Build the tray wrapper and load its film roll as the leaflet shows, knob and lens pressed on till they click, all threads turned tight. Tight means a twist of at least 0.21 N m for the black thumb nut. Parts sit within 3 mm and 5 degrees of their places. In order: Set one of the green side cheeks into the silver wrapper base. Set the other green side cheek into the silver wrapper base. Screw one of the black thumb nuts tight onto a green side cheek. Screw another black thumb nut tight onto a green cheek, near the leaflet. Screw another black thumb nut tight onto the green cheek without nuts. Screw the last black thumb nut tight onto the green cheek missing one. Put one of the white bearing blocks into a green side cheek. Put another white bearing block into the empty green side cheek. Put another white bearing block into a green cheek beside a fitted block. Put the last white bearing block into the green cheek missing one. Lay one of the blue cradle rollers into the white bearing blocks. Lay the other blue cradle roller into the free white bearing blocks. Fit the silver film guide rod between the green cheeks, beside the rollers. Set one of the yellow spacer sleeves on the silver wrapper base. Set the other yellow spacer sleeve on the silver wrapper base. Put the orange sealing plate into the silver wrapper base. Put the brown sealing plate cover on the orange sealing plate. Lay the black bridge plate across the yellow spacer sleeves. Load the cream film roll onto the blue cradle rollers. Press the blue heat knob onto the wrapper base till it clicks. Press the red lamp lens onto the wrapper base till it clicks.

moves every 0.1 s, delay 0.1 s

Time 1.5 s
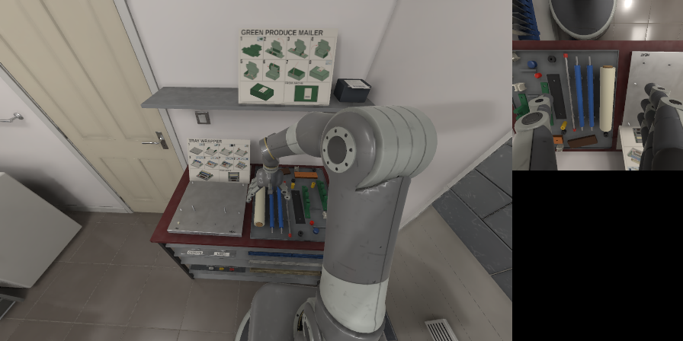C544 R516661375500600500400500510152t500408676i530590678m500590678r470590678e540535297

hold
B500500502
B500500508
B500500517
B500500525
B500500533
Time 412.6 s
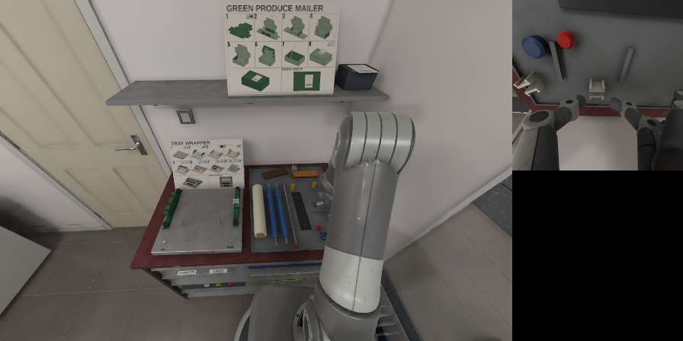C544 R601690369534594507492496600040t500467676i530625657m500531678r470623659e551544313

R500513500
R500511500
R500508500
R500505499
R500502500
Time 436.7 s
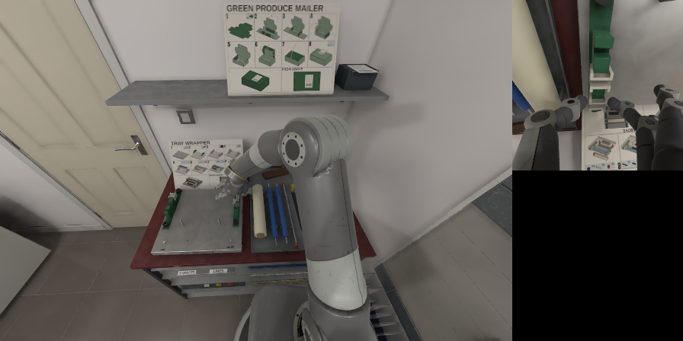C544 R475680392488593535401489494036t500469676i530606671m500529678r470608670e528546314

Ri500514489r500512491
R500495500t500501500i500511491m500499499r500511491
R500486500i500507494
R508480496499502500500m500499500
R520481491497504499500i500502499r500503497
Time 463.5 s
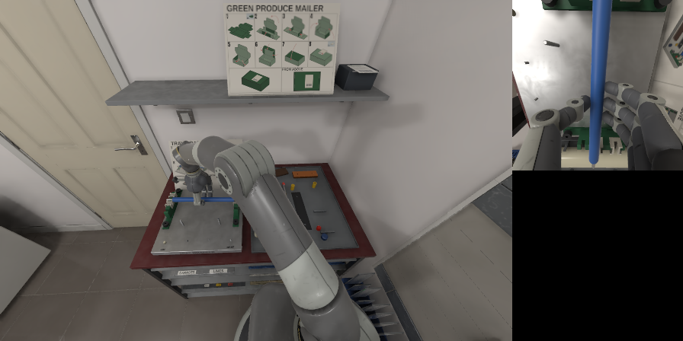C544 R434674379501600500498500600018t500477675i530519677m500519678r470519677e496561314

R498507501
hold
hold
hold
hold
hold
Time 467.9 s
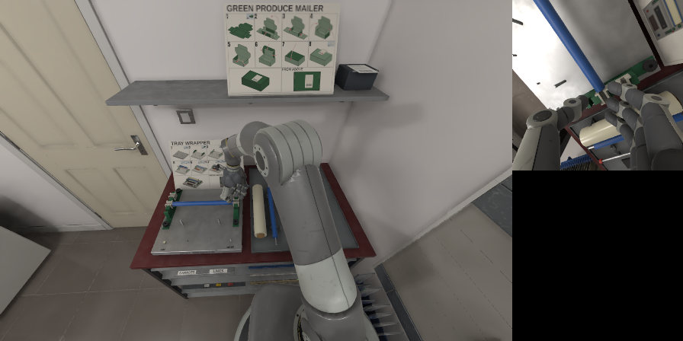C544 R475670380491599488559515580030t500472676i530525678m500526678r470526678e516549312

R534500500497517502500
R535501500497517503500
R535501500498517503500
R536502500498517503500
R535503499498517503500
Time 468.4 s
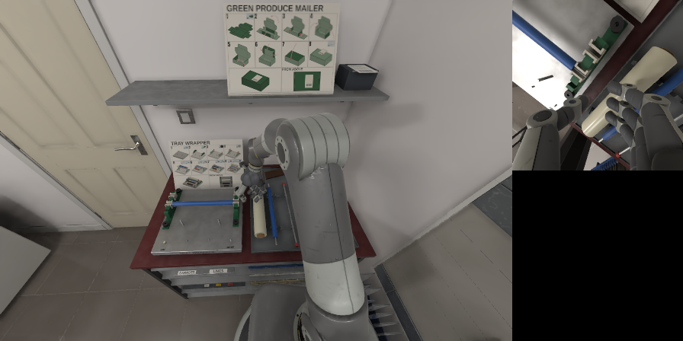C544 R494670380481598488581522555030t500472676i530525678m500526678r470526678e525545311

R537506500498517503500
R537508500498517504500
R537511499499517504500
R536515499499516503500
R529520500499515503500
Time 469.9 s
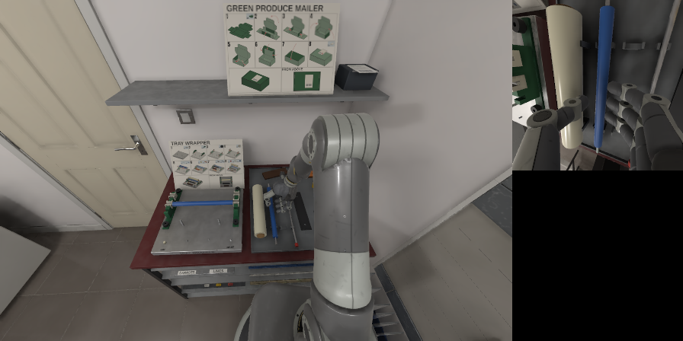C544 R524686380466594498594534504030t500472676i530525678m500526678r470526678e540547316

R498511499
R499514499
R500514500
R500512500
R500511500
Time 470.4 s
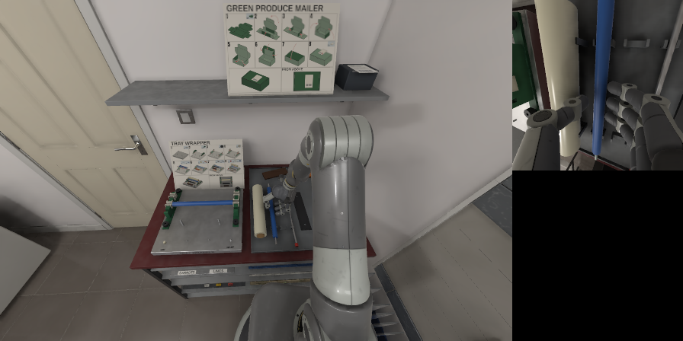C544 R524692379466594498594534504030t500472676i530525678m500526678r470526678e540549320

R500508500
R500505500
hold
hold
Rt500504500i500497500m500495500r500496500
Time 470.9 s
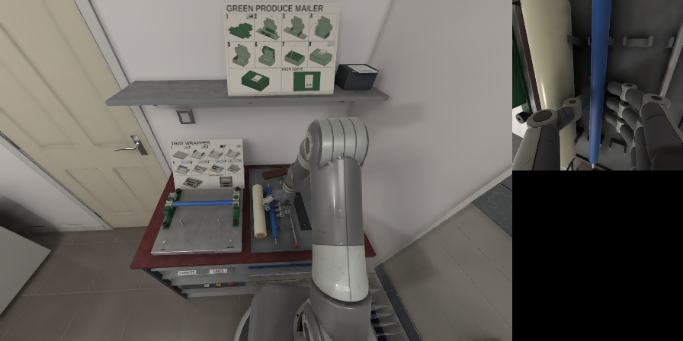C544 R524696379466594498594534505030t500472676i530525678m500526678r470526678e541551322

Rt500505500i500496500
Rt500505500i500496500m500494500r500496500
Rt500502500i500496500m500494500r500496500
Rt500500499i500496500r500496500
Ri500496500m500499499r500496500
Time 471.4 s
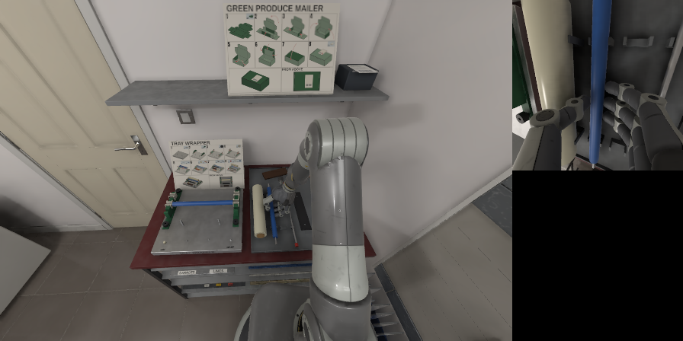C544 R524696379466594498594534505021t500475676i530521678m500520679r470521678e540551322

Rt500505499i500499500m500497499r500499500
Rt500513496i500497499m500494498r500497499
Rt500520493i500494497m500490497r500493497
Rt500520492i500492496m500489496r500491496
Ri500491497m500488496
R501500500i500491497
hold
Rr500491497
hold
R501499500
R501491500
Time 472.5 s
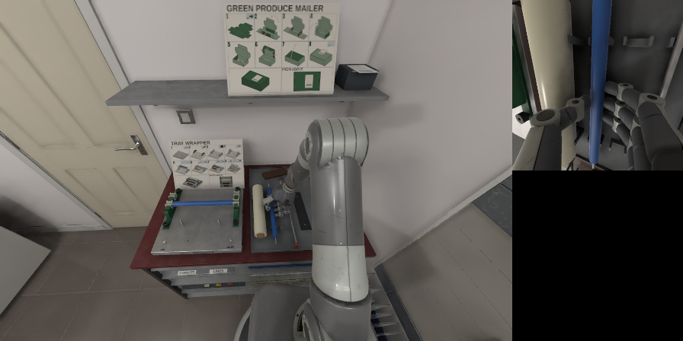C544 R524696379466594498594534505018t500478675i530519678m500519678r470519677e541551322

R500480500500499500500
R498469500500495500500
R493463501500489499500
R484462503500485498500
R475464504500483498500
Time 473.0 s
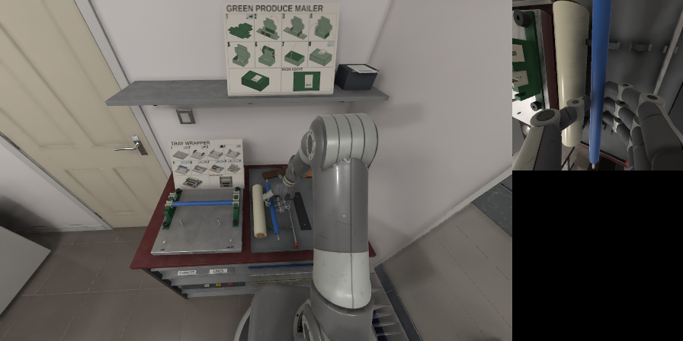C544 R522684380467594496593533512018t500478675i530519678m500519678r470519678e539546315

R468471505500482498500
R465478506500482498500
R463485506500483498500
R462489506500483499500
R462492506501483499500
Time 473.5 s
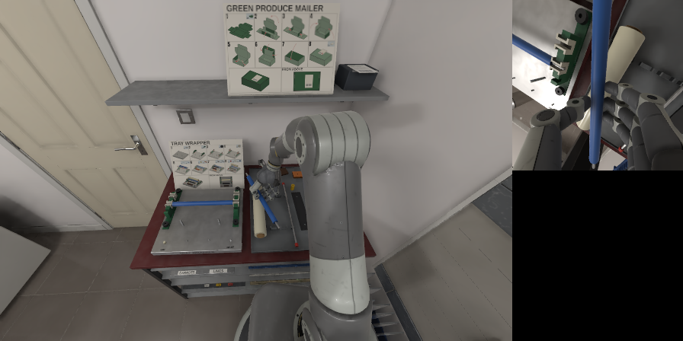C544 R505669382474596487586529543018t500478675i530519678m500519678r470519678e532544312

R462494506502482499500
R463496506501483499500
R463498506501483499500
R463499506502483499500
R463499505502483499500
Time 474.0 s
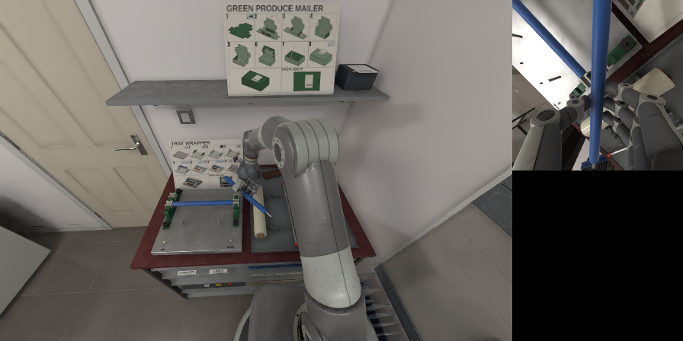C544 R485667385482597481567526570018t500478675i530519678m500519678r470519678e523550317

R463500505502483499500
R463500506502483499500
R462500506502483499500
R461501506502483500500
R460502505502483500500
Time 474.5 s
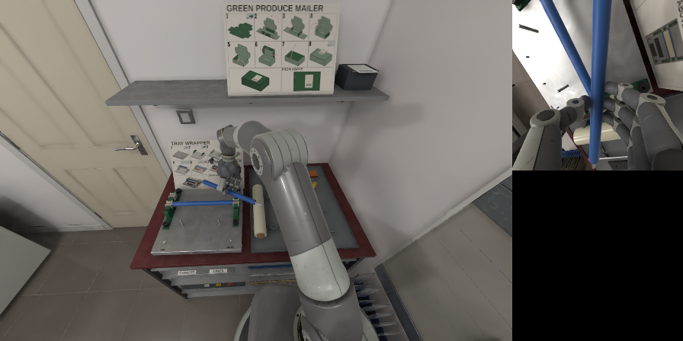C544 R464667388491598480541522589018t500478675i530519678m500519678r470519678e512559322

R460503506502483500500
R459504506502483500500
R459507506502484500500
R464511505502486500500
R471514504502488501500
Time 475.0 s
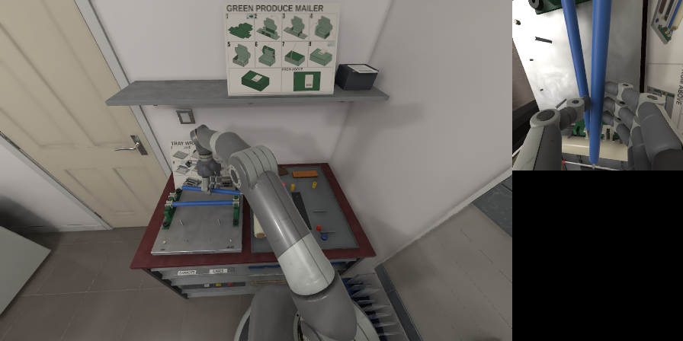C544 R441669392498598481510519598018t500478675i530519678m500519678r470519678e498576327

R484514502502492501500
R494512501501496500500
R499507501
hold
hold
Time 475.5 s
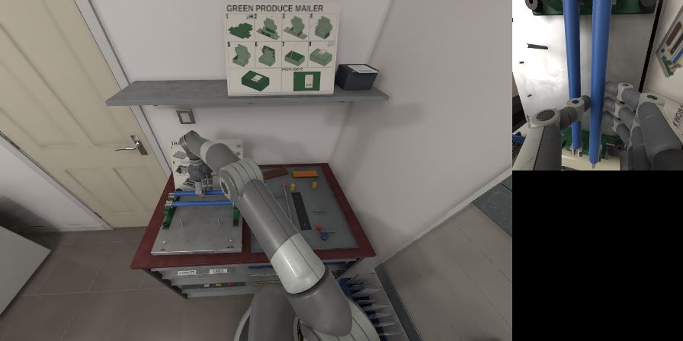C544 R433676393501598483496517598018t500478675i530519678m500519678r470519678e492586329

hold
hold
hold
R500500499500500501500
hold
R501502500
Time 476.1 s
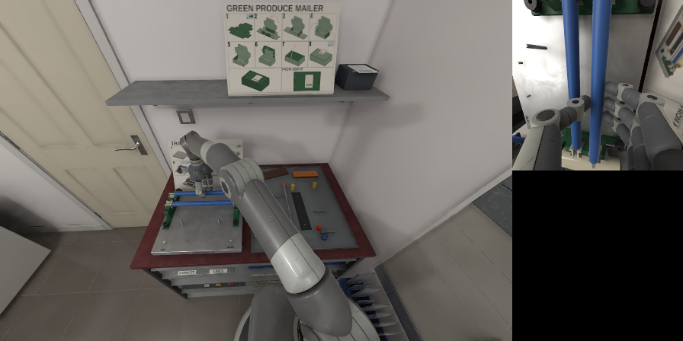C544 R433676393500599483496517598018t500478675i530519678m500519678r470519678e492585329

R500503500
R500504500
R500504500t500518494i500490497
R501504500
R501504499
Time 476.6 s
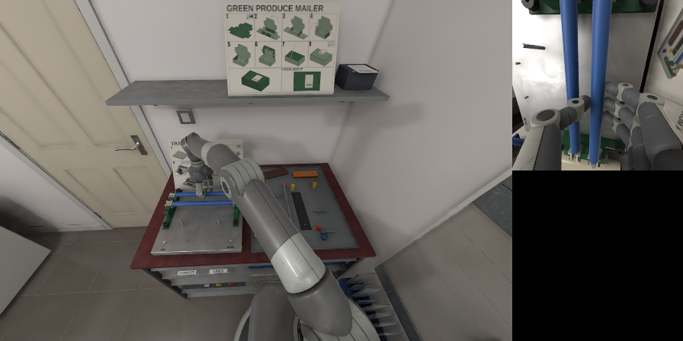C544 R433678393500599483496517598018t500478675i530519678m500519678r470519678e492586329

R500503499
R500503500
R500504500
R501504500
hold
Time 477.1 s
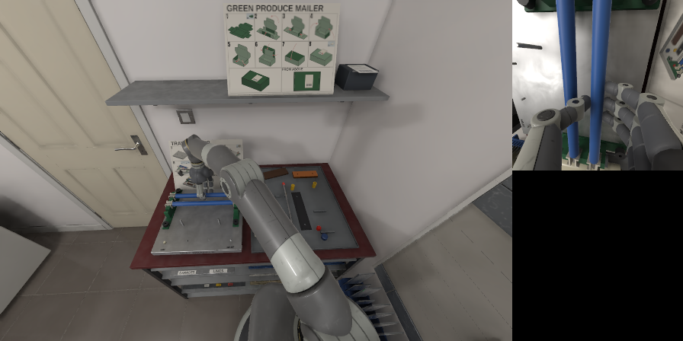C544 R433681393500599483496517598018t500478676i530519678m500519678r470519678e492587330

hold
R499502500
hold
hold
hold
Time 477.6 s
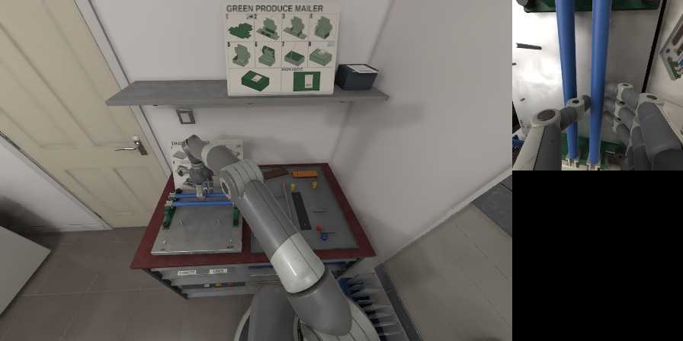C544 R432681393500599483496517598018t500478676i530519678m500519678r470519678e492587330

R500500500
hold
hold
hold
R500499500
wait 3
R500500500t500513495i500493497m500492497r500494498
Rt500504499i500498499m500498499r500498499
Rt500499500i500501500m500501500r500501500
Rt500498500i500502500m500502500r500502500
Rt500497500i500503500m500503500r500503500
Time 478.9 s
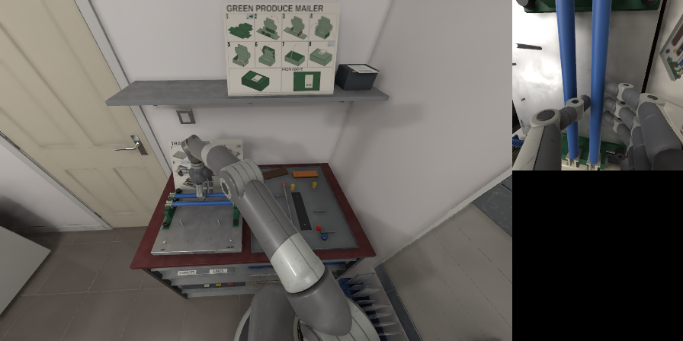C544 R432681393500599483496517598021t500476676i530520678m500520678r470521678e492587330

Rt500496500i500505500m500505500r500505500
Rt500494500i500506500m500506500r500505500
Rt500496500
hold
hold
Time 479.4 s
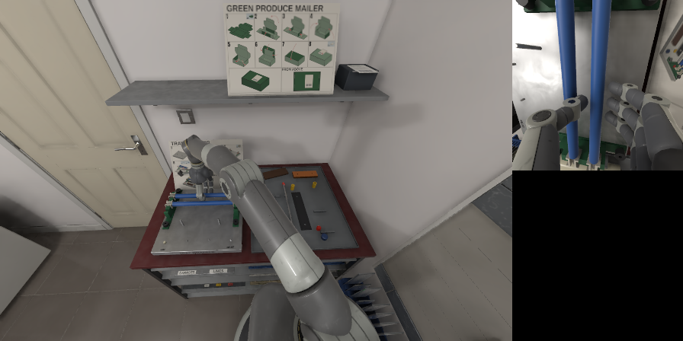C544 R432681393500599483496517598033t500471676i530527678m500527679r470526678e492587330

R501498500t500500499
R500490500
R502482499500499500500t500506499i500495500m500494499r500496500
R511476498501495500500t500504500
R524475497501491500500t500504500i500495500r500496500
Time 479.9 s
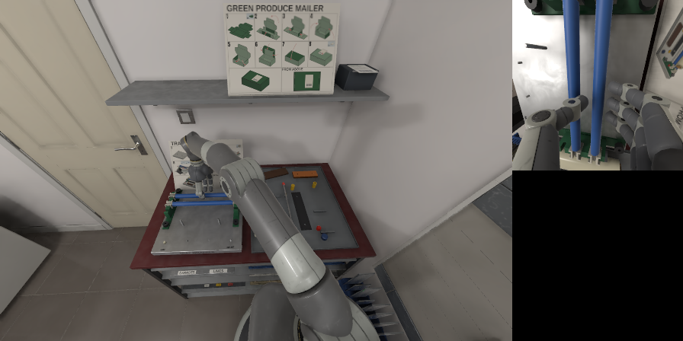C544 R433676392500599483495517598029t500473675i530525678m500525678r470525678e492585329

R538479495501487500500t500504500i500496500m500496500r500496500
R547487494501484500500t500500501i500499500m500501500r500501500
R550493494501483500500t500505498i500497499m500498499r500498499
R550496494502482500500t500502500i500498500m500499500r500498500
R548497494502482500500t500506498i500497499m500497499r500497499
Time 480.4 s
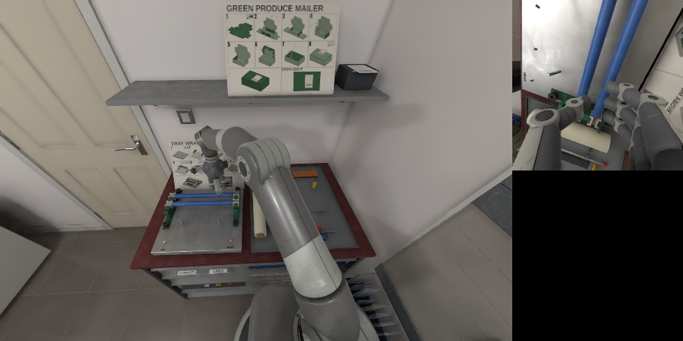C544 R456668390504599487467513594020t500477675i530520678m500521677r470522677e505565324

R547498494501482500500t500511496i500494498m500494498r500494498
R546499495501482500500t500498501i500501501m500501501r500501501
R545500495501483500500t500503500i500498500m500499500r500499500
R545500494501483501500t500495502i500503501m500503501r500503501
R545499495501482501500t500497502m500501501r500501501
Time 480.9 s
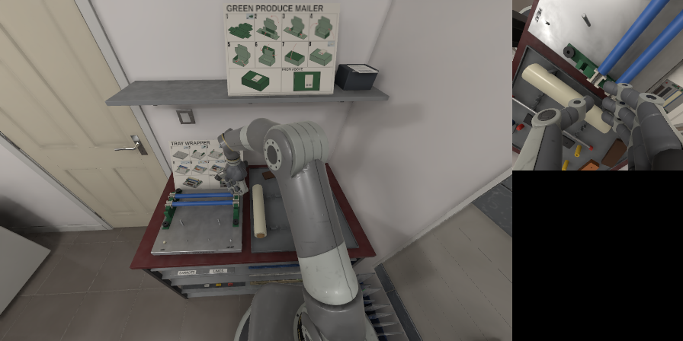C544 R482667387506600492437510577013t500482674i530518677m500518677r470519677e520552318

R544499495501482501500
R544500495501482501500t500498501
R545500495501483501500
R545500495501483501500
R545502495501482501500
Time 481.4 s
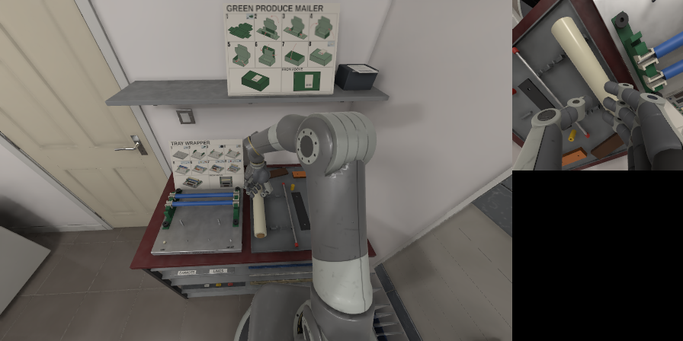C544 R507667384505600497414506551018t500479676i530520678m500520678r470520678e534544312

R546504494501482501500
R547507494501482502500
R547511495500483502500
R546519495500483501500
R541525496500483501500
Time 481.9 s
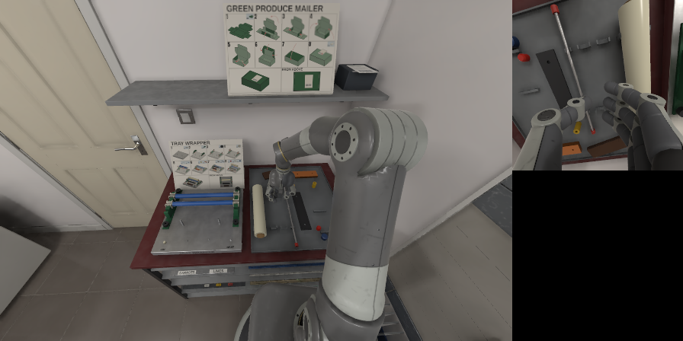C544 R533671382502600500402502519018t500478676i530520678m500520678r470520678e547540307

R530529497500486501500
R519530498500489501500
R509527498500492500500
R503519499501496500500
R501509500501498500500
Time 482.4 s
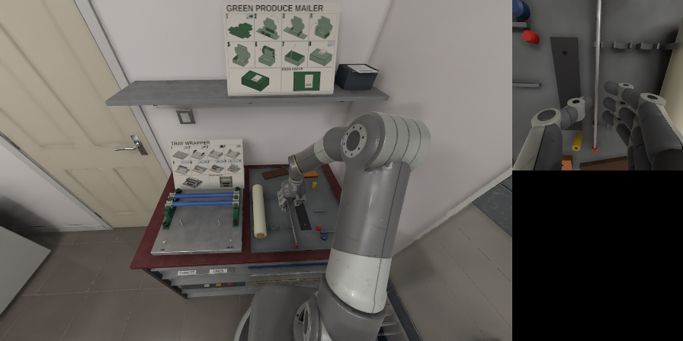C544 R545687380500600500400500496018t500478676i530520678m500520678r470520678e556545313

hold
hold
hold
hold
R499506499
R499511499
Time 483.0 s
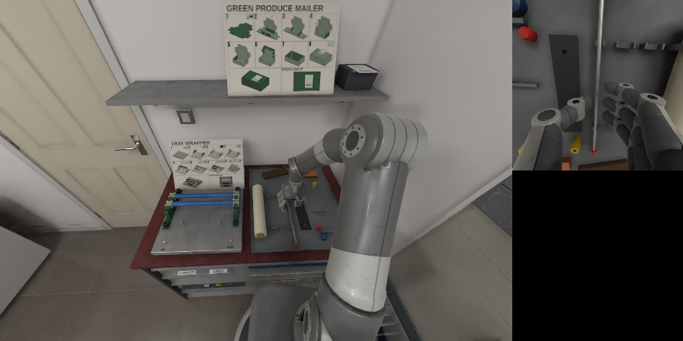C544 R546688380500600500400500495018t500478676i530520678m500520678r470520678e557546314

R499514500
R500514500
R500513500
R499511500
R500508500
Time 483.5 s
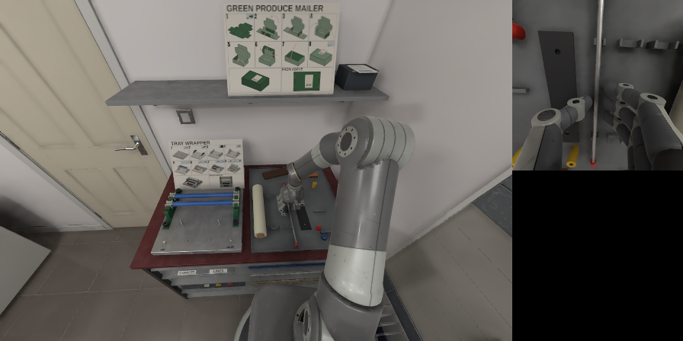C544 R545696380500600500400500495018t500478676i530520678m500520678r470520678e557550318

R500505500
hold
hold
Rt500504500i500497500m500496500r500495500
R501500500t500505500i500496500m500495500
Rt500505500i500496500m500495500r500495500
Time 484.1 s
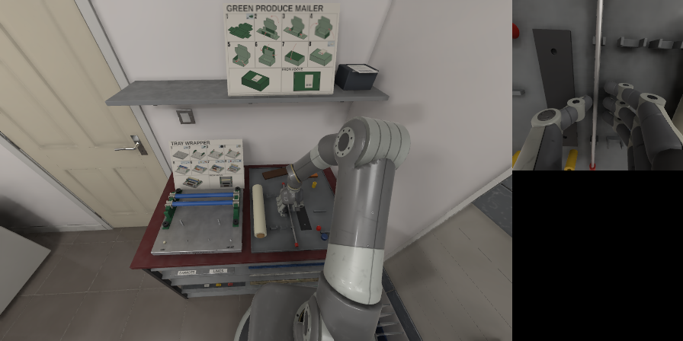C544 R545698380500600500400500495017t500479676i530519678m500519678r470519678e557551320

Rt500505500i500496500m500494500r500494500
Rt500499500i500496500m500495500r500495500
Rt500498500i500496500m500494500r500494500
Ri500496501m500499500r500499500
Ri500496500
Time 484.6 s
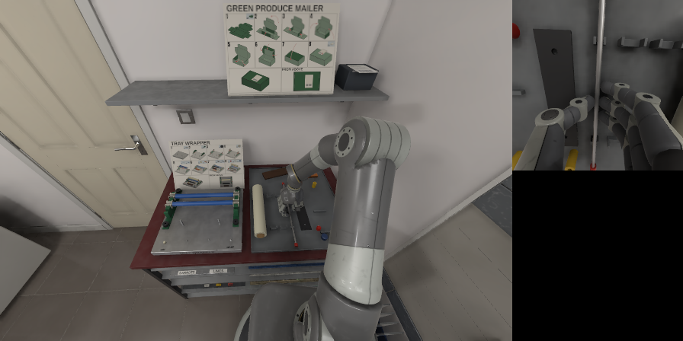C544 R545698380500600500400500495006t500482676i530513678m500512679r470512679e557551320

Ri500495500
Rt500504499i500499499m500497499r500497499
Rt500509497i500497498m500494498r500494498
Rt500514495i500495497m500492497r500492497
Rt500513494i500494497m500492497r500492497
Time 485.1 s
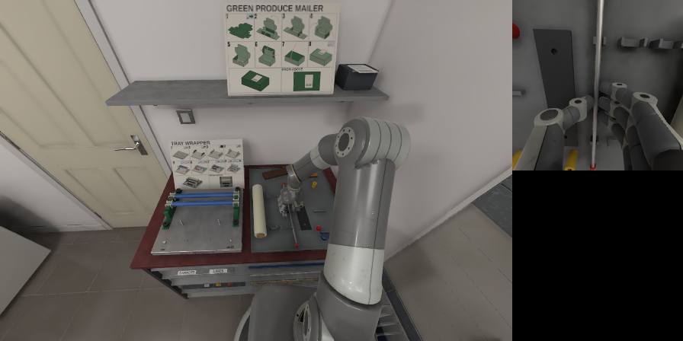C544 R545698380500600500400500495004t500482676i530510678m500510678r470510678e557551320

Ri500494497
Rr500492497
Rt500512495m500492497
hold
R500498500
R500490500
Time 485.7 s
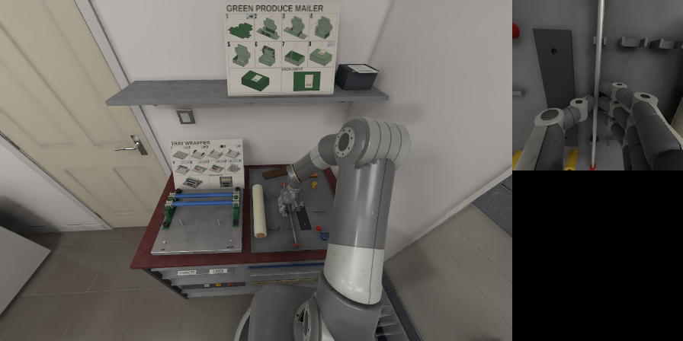C544 R545698380500600500400500495003t500484675i530510677m500510678r470510678e557551320

R499481499500499500500
R496471499500495498500
R491464499500490496500
R480462498500487495500
R470464497501485494500
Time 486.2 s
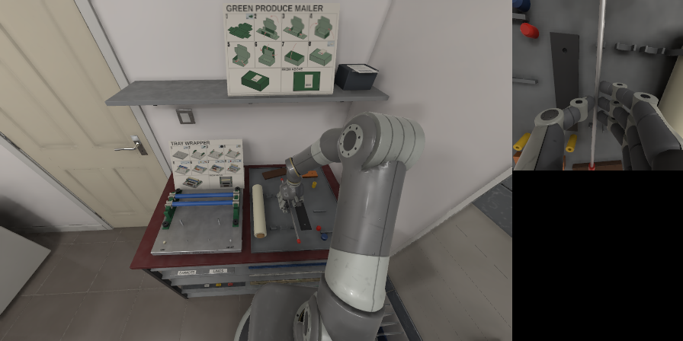C544 R543686380503600501401503487003t500483675i530510677m500509678r470509678e555545313

R462470496501484493500
R459478495501484493500
R457486496502484494500
R457490496503484495500
R457494495503484495500
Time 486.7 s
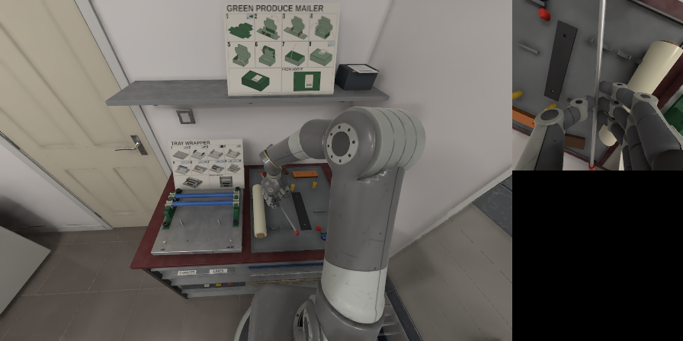C544 R523671378514599506410515458003t500483675i530510677m500509678r470509678e543538304

R457497494503484495500
R458499495504484495500
R458499495504484495500
R459499494504484495500
R459500495505484496500
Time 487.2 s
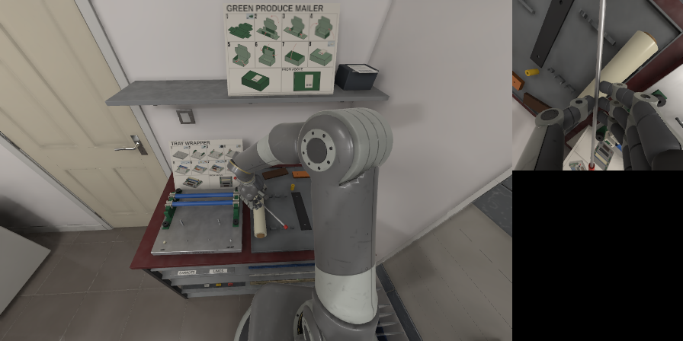C544 R500670375520596518430527435003t500484675i530510677m500510678r470509678e532539303

R459500495505484497500
R460500495505484497500
R459500495506484497500
R458500494506484497500
R458500494506484497500
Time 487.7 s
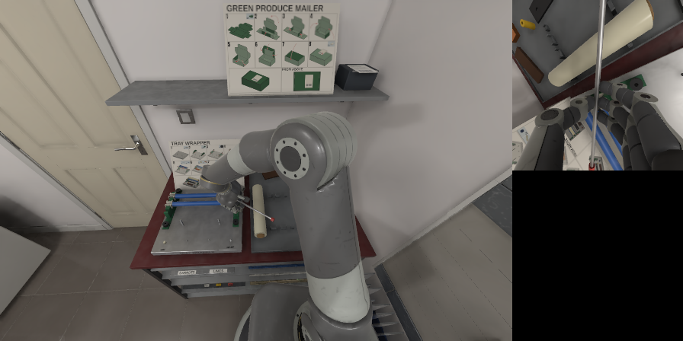C544 R477670373519592534455539420003t500484675i530510677m500510678r470509678e521541303

R458500495506483498500
R456502494506483499500
R455503494507484499500
R455505494507485499500
R456507495506485500500
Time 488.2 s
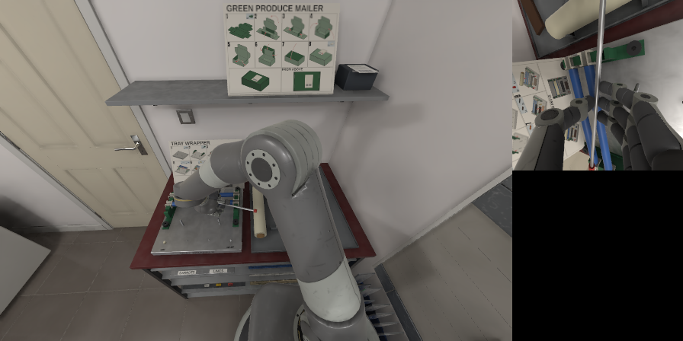C544 R452671370510587549483550415003t500484675i530510677m500510678r470509678e510544302

R463511495505487500500
R472514496504490500500
R484515498502494501500
R494513500501497501500
R500507500501498501500
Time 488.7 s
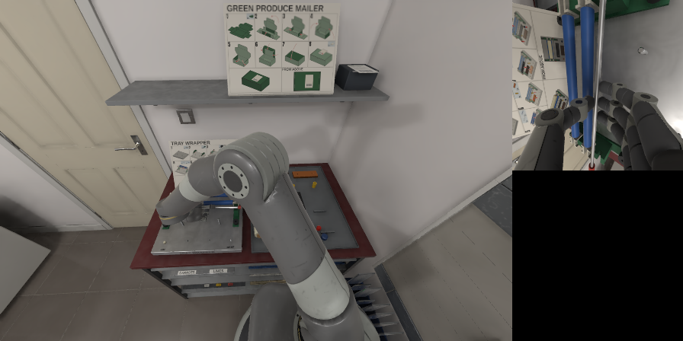C544 R434677368499582557502557418003t500484675i530510677m500510678r470509678e500550303

hold
R501499499500500500500i500494498m500491496r500492496
hold
hold
R500500500
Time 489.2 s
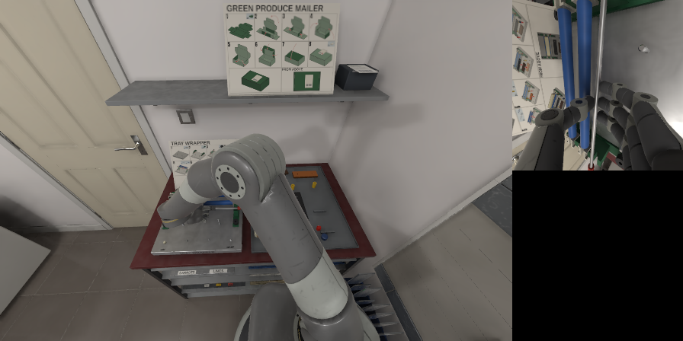C544 R433679368498582558503558418002t500484675i530511678m500509678r470509678e499551304

R500500501500499500500
R500501501500498499500
R500502500
R500504500
R500504500
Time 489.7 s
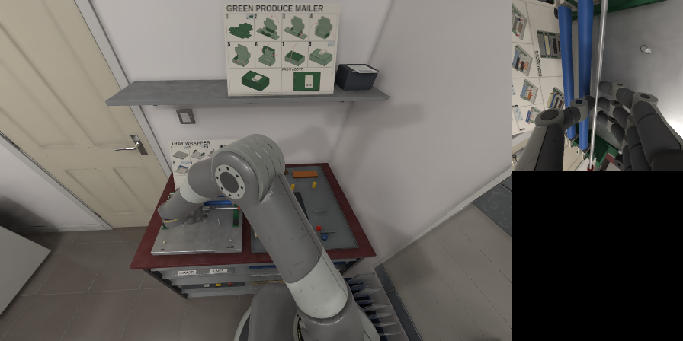C544 R433680368498582557505557418002t500484675i530511678m500509678r470509677e498552304

R500504500
R500504500
R500505500
R500505500
R500505500
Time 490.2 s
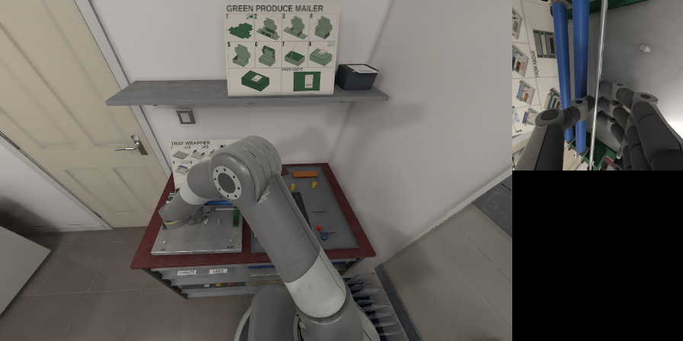C544 R433683368498582558505558418002t500484675i530511678m500509678r470509677e497553305

R500503500
hold
hold
R500501500t500506498i500497499m500496498r500496499
Rt500500501i500500501m500499500r500499500
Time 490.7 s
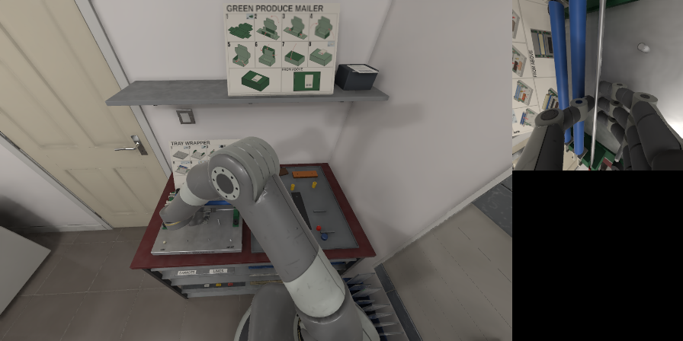C544 R433684368498582558505558418002t500483675i530510678m500509678r470509677e496554305

Rt500499500i500502500m500502500r500502500
Rt500498500i500503500m500503500r500503500
hold
Rt500499499
hold
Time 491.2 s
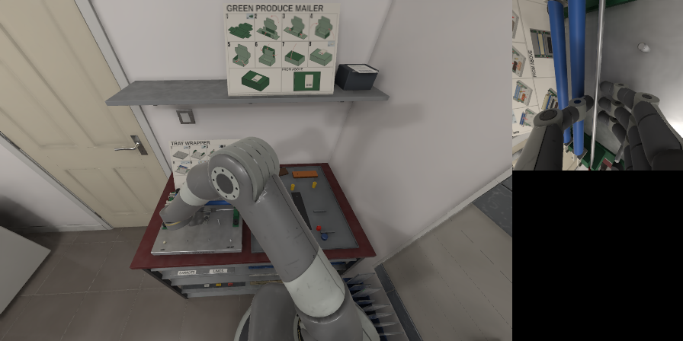C544 R433684368498582558505558418008t500481676i530513678m500512678r470512678e496554305

R500500500
R500495500
R500485500t500501500i500503500m500503500r500503500
R504476501499501500500t500493501i500511500m500512500r500512500
R512469505498503500500t500491501i500514500m500516500r500516500
